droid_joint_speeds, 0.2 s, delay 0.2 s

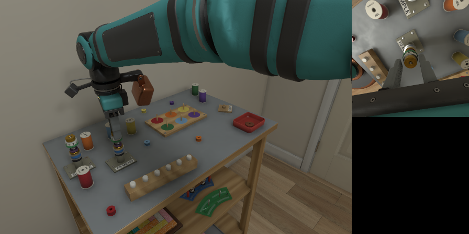R joints 0 5 99 0 76 106, 699 -1 114, 0 0 -100, 96 -28 0, 34. Camera 183 214 456, 66 -56 -50, -66 -75 -3

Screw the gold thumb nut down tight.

[-0.01, -0.01, 0.01, -0.03, -0.02, -1.88, 0.69]
